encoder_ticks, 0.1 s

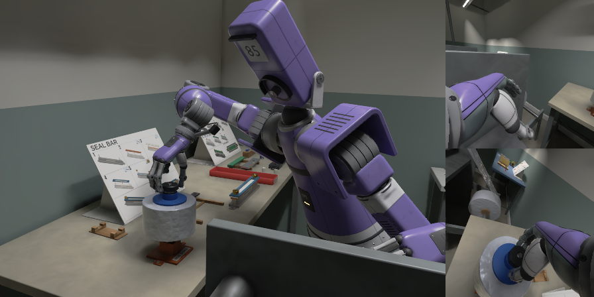R joints 150 59 -109 143 71 -69 73, 410 -127 209, 0 -1 -100, 96 28 -1, 54, tips 15 12 124, 24 81 125, 6 82 126, -10 40 66. L joints -4 21 94 129 112 -96 8, 199 402 214, 37 -59 -72, -93 -28 -24, 81, tips 15 1 124, 24 -95 126, 6 -95 125, -10 -40 66. Torso joints 385. Base. Camera 646 804 533, -38 -90 -22, -92 38 2
3760,2720,812,3671,2850,1259,2874,54,15,12,124,24,81,125,6,82,126,-10,40,66,1999,2282,3122,3515,3321,958,2135,81,15,1,124,24,-95,126,6,-95,125,-10,-40,66,385,0,0,2048

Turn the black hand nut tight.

3753,2790,796,3609,2990,1421,2469,54,15,13,124,24,81,125,6,82,126,-10,40,65,1999,2283,3122,3516,3321,958,2136,81,15,1,124,24,-95,126,6,-95,125,-10,-40,66,385,0,0,2048
